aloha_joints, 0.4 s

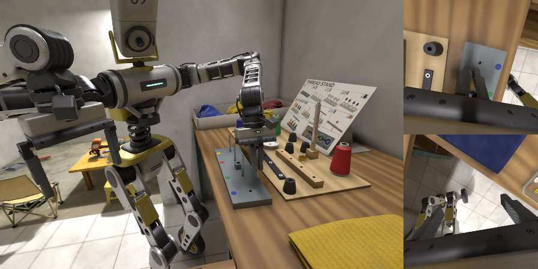R joints 146 84 -128 125 -75 102 -139, 310 -347 1037, 0 0 -100, 0 -100 0, 110. L joints 98 24 -110 95 -90 59 24, 485 38 900, 18 -19 -97, -73 -69 0, 7. Torso joints 397. Base. Camera 681 -445 1208, -60 72 -35, 79 61 -9
[1.715, 0.419, -1.920, 1.651, -1.567, 1.032, 0.421, 0.06, 2.550, 1.470, -2.227, 2.189, -1.313, 1.780, -2.427, 1.00, 0.397, 0.000, 0.000, 0.000]

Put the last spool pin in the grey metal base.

[1.695, 0.376, -1.961, 1.689, -1.619, 0.986, 0.508, 0.00, 2.549, 1.470, -2.227, 2.189, -1.313, 1.779, -2.427, 1.00, 0.397, 0.000, 0.000, 0.000]
